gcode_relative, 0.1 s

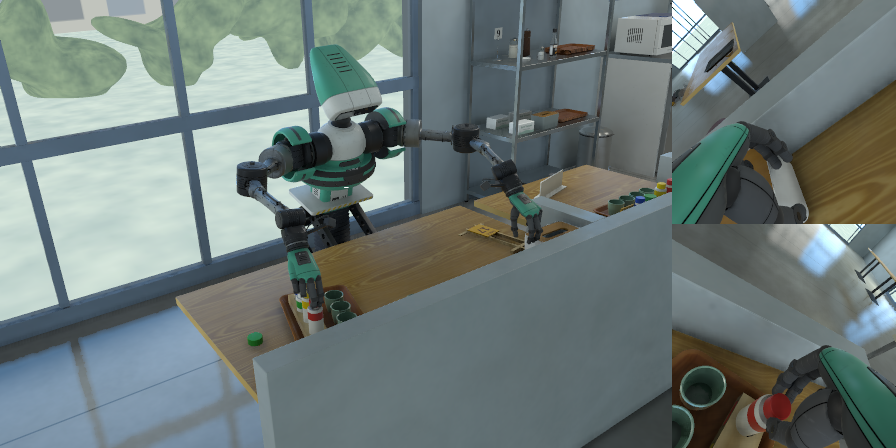R 694 -506 125, 2 3 -100, 96 -27 1, 21, tips 15 27 124, 24 63 125, 6 62 125, -10 43 56, -22 42 51. L 726 251 97, 3 0 -100, -100 2 -3, 47, tips 15 -16 125, 24 -77 125, 6 -78 125, -10 -40 66, -22 -39 60. Base. Camera 1890 -1165 913, -78 48 -39, 54 84 -6

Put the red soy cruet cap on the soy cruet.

T1 G91 G1 X0.5 Y0.0 Z-0.2 A0.0 B0.0 C0.0 S6.0
T1 M100 (thumb) -1.0 -8.0 2.0
T1 M100 (index) 1.0 4.0 1.0
T1 M100 (middle) 0.0 3.0 1.0
T2 G91 G1 X0.0 Y0.0 Z0.0 A0.0 B0.0 C0.0 S46.6
